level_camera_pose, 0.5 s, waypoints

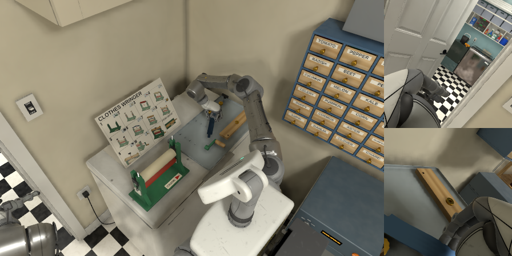R 132 1076 1084, 0 100 0, 98 0 -21, 26, tips 15 27 134, 26 68 135, 7 68 135, -11 45 61. L -545 748 416, 1 44 90, 100 -7 3, 104, tips 9 10 133, 25 -112 135, 6 -113 135, -11 -113 131. Base. Camera 1124, 1 73 68, 100 -1 0
R533769521500600500598500479026t500500500i500500500m500500500r500500500 L364687354501544590600493503104t500500500i500500500m500500500r500500500 B500500500

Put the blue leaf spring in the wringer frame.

R524745508500600500598500519011t501512497i499494498m500495498r500500499
